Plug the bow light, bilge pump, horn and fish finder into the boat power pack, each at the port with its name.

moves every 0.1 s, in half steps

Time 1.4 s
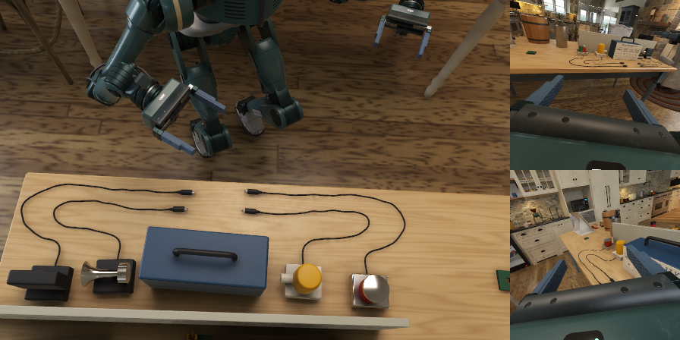C566 R489680354587506450450496413110e411735417 L613706435466514407407508535110e591741533

hold
B502499496
B507498486
B515496471
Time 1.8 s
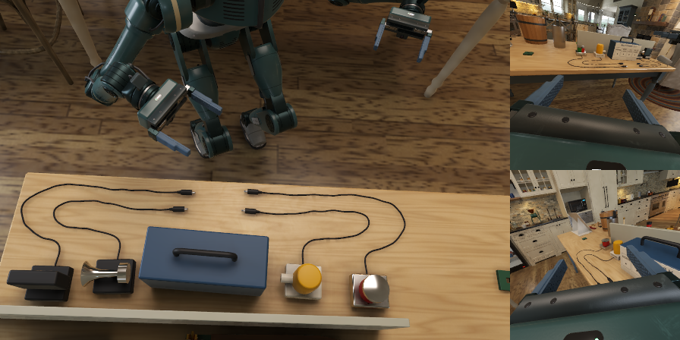C566 R486680353585506448448496415110e410735418 L612706430464514408408508538110e592741530

B522493458
B527491447
B531490438
B535489432
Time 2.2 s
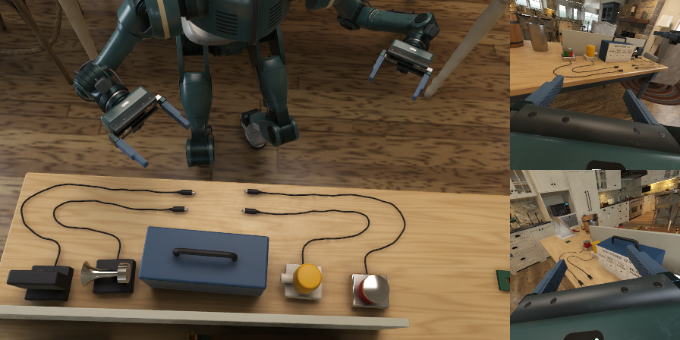C566 R465680344575506434434496425110e402735421 L603706398448514416416508553110e599741503

B536488429
B536487428
B534488431
B531489438
